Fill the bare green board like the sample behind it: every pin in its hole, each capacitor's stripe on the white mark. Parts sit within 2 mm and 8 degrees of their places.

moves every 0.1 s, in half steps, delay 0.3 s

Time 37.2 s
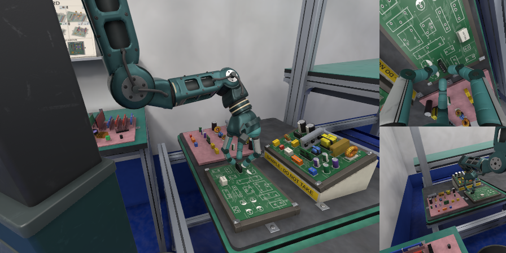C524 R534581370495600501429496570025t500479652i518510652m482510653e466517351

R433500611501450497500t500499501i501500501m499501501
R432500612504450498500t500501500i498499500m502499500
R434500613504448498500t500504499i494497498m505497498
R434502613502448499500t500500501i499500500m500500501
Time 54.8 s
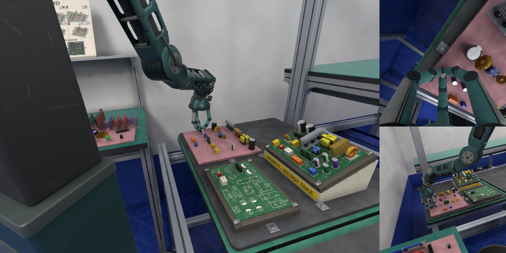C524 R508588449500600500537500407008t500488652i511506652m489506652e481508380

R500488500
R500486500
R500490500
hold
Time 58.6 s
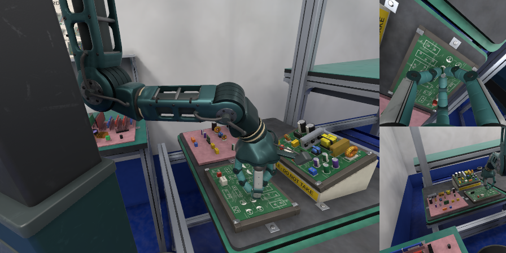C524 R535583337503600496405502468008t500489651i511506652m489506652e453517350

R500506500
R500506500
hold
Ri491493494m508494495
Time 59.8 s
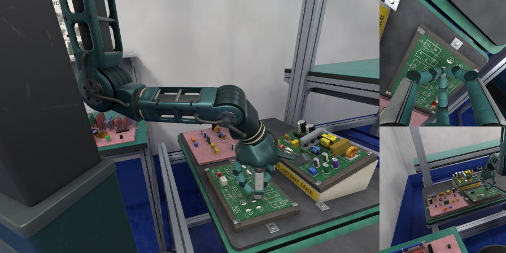C524 R535584337504600496406502466008t500489651i511506652m489506651e454517349

Ri491493494m508494495
Ri491493495m508494496
R498498501i491493495m508494496
R498496501i491493495m508494496
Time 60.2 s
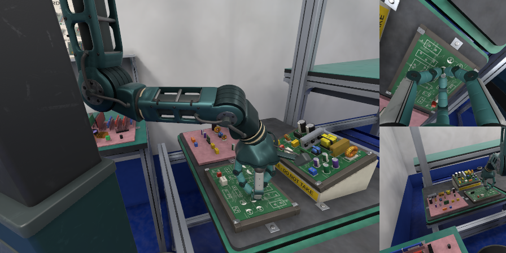C524 R535584337504600496406502466008t500489651i511506651m489506651e454517349

R500496500501502502500i491493494m508494495
R499500498502504504500i491493494m508494495
R499502498i491493494m508494495
R500504500i491493495m508494495
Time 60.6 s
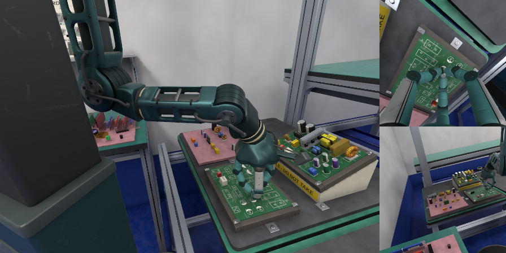C524 R535584337503600496406502466008t500489651i511506652m489506652e453517349

R500504500i491493495m508494495
R500504500i491493495m508494495
Ri491493494m508494495
Ri491493494m508494495
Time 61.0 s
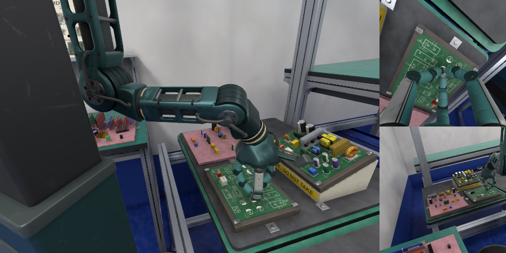C524 R535584337502600497405501468008t500489651i511506652m489506651e454517349

Ri491493494m508494495
Ri491493495m508494495
R500502500i491493495m508494495
R500504500i491493495m508494495
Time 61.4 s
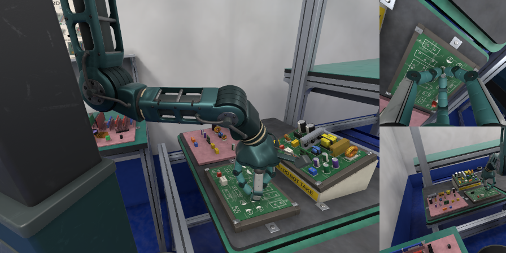C524 R535585337502600497405501468008t500489651i511506652m489506651e454517349

R500506500t500505498i493494496m506495497
Rt500502499i498498499m502498499
Rt500499500i501500500m499500500
Rt500499500i501501500m499501500
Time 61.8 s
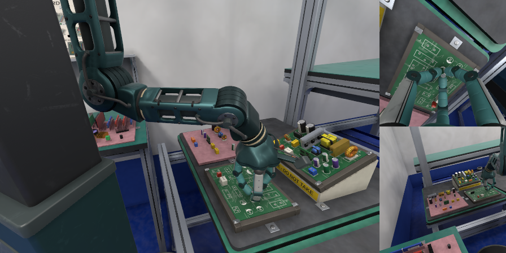C524 R535585337502600497405501468008t500489651i511506652m489506651e454517349

Rt500498500i502501500m498501500
Rt500498500m498501500
Ri502501500
Rt500498500
Rt500498500m499501500
Rt500497500i501501500
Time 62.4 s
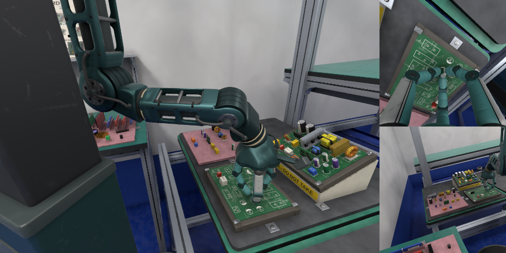C524 R535586337502600497405501468013t500486652i513508652m487507652e454517349

Rm498501500
Rt500499501m499501501
hold
R500498500t500496500i504502500m496502500
R500492500t500495500i505503500m496503500
R501482502
R503464510500498500500
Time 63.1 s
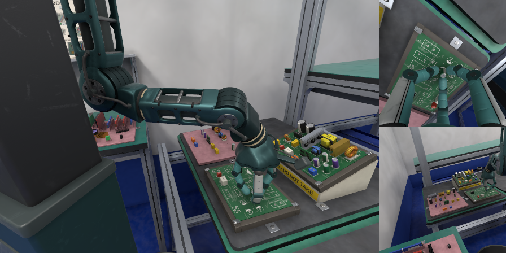C524 R535586337502600497405501468019t500482653i515509652m484509652e454517349

R508448525500496500500t500499500
R517448554501492502500
R525458584501490502500
R533474609501486502500
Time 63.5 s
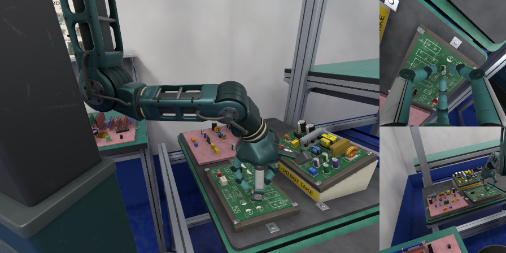C524 R535581337502600497406501467029t500477652i520511652m481511652e454517349

R540490626503484501500
R543498631504482503500
R542500634504482503500
R542504634503482501500
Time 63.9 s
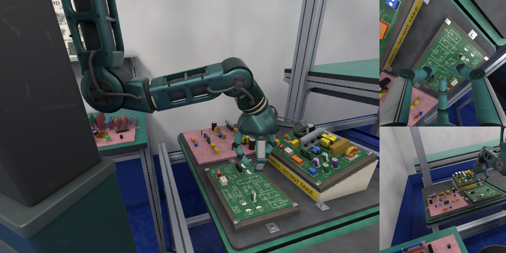C524 R540572354502600497408500460030t500477652i520512652m480511653e457517348

R539510628504482500500
R535520612504484500500
R528530589503488501500
R518528556503492501500
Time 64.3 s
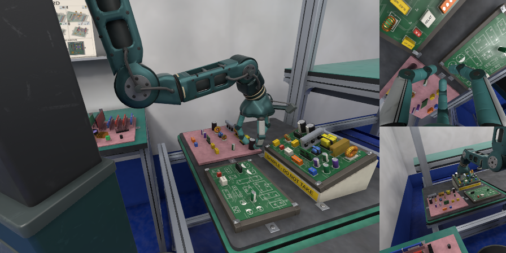C524 R549573382500600498414499449030t500477652i520512652m480511653e472516352

R509518527
R504510507
R500508500
hold
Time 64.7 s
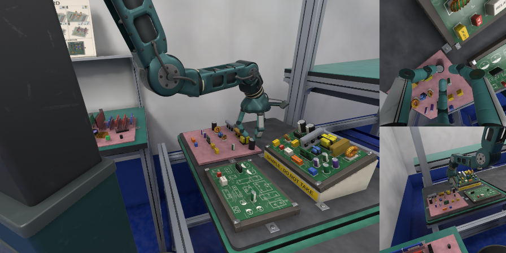C524 R555578402500600499419499441030t500477652i520512652m480511653e483513360

hold
hold
hold
hold
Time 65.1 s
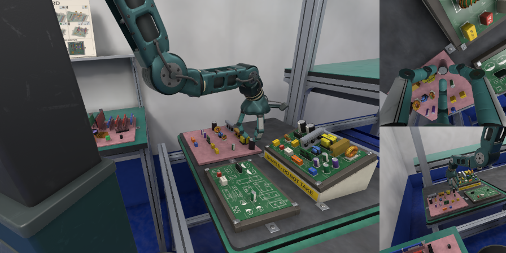C524 R555579403500600500420500441030t500477652i520512652m480511653e484513361

R500506500
R500510500
R501516502
R500518500
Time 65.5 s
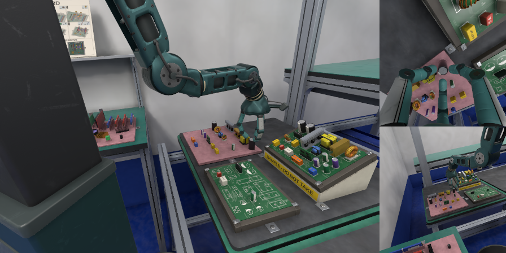C524 R556580403500600500420500441030t500477652i520512652m480511653e484513361

R500516500
R500510500
hold
hold
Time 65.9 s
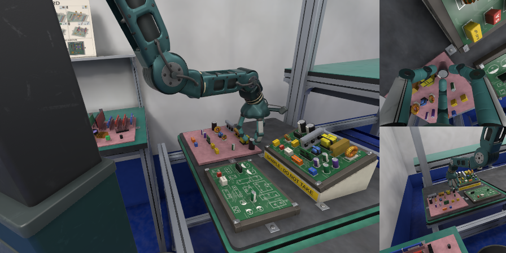C524 R556583403500600500420500441030t500477652i520512652m480511653e485513361

Rt500503500i498499500m503499500
Rt500505500i496498500m504497500
Rt500505500
Rt500505500i496498500m505497500
Rt500501500i499500500m501499500
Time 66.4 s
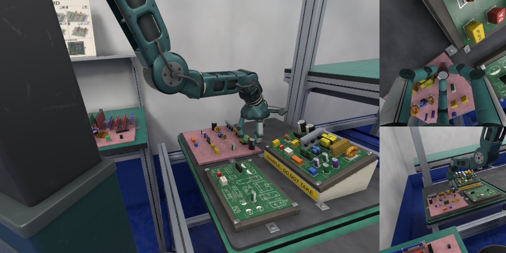C524 R556584403500600500420500441027t500478652i519511652m481511653e485513361

Rt500503498i495497498m505497497
Rt500506497i491495496m509495495
Rt500509496i489494494m512493494
Rm511494494
R500496500m510494495
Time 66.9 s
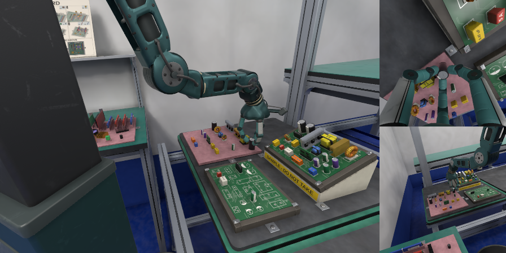C524 R556584403500600500420500441022t500482653i517510653m484509653e485513361

R500492500
R500488500
R500486500
R500490500
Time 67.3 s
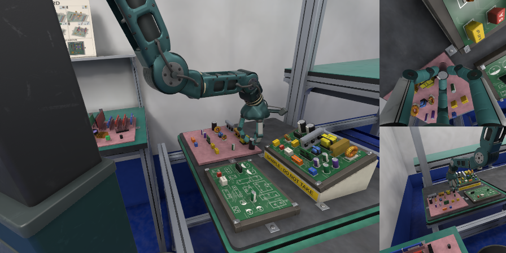C524 R556584403500600500420500441019t500482652i516509652m485509652e485513361

hold
hold
R498492496500496500500
R496484493500488500500
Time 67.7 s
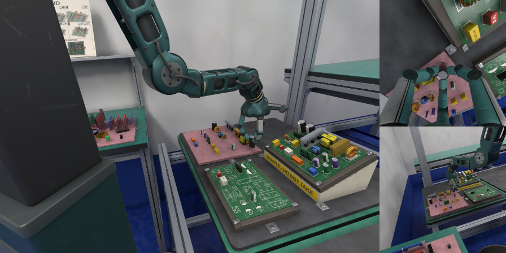C524 R556581403500600500420500441019t500482652i516509652m485509652e484513361

R490474480500470500500
R484468465500452500500
R477474451501430502500
R470486441501414502500
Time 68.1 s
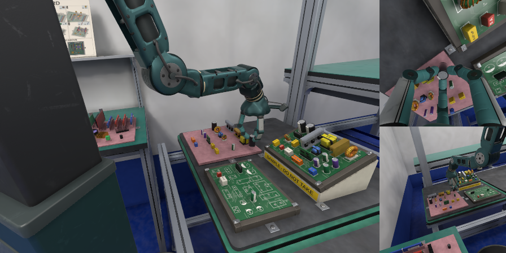C524 R555580402500600500422500437019t500482652i516509652m485509652e484513360

R470494437502404499500
R470500437502402499500
R470502437501402502500
R471506439501408502500
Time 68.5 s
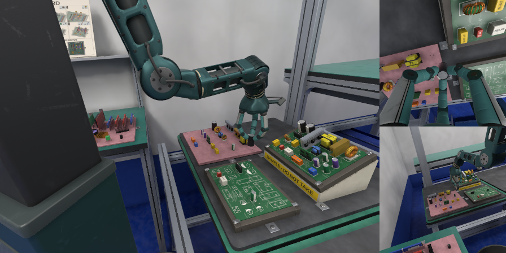C524 R550574393500600500460500409019t500482652i516509652m485509652e481514355

R475512448501420502500
R481518458501436502500
R488518472498460501500
R493514486498480501500
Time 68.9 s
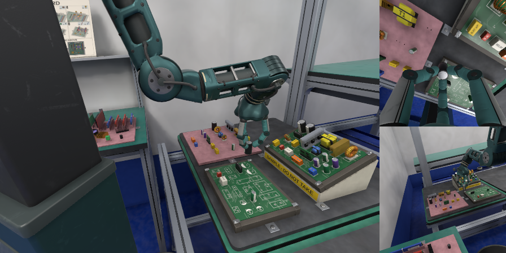C524 R544575379500600502528502404019t500482652i516509652m485509652e484514351

R497510495
R500506500
R500504500
hold
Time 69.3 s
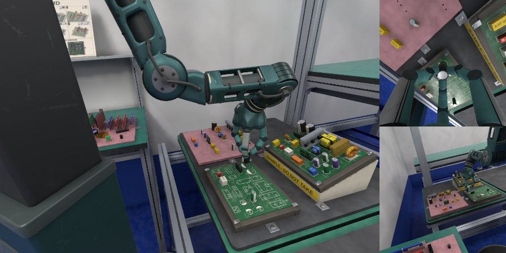C524 R541578373499600502558502419019t500482652i516509652m485509652e486513350

hold
Ri491494495m509494495
Ri491494495m509494495
Ri491494495m509494495
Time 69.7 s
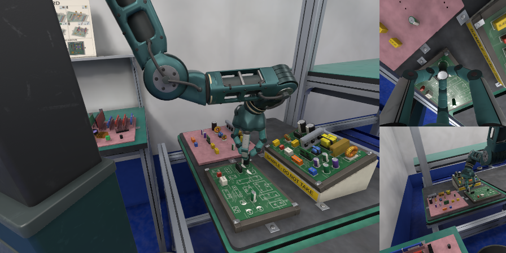C524 R541579373499600502558502419019t500482652i516509652m485509652e487513350

Ri491494496m509493495
Ri491493496m509493495
R500500500500498500500i491493496m509493495
R500502500498496501500i491493495m509493495
R501504502498492501500i491493495m509493495
R501504502i491493495m509493495
R500504500i491493495m509493495
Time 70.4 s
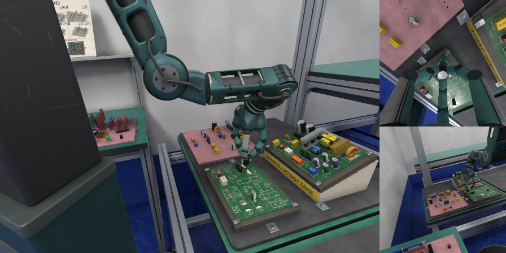C524 R541579373499600502559502419019t500482652i516509652m485509652e487513350

R500504500i491493495m509493495
R500504500i491493495m509493495
Ri491493495m509493495
Ri491493495m509493495
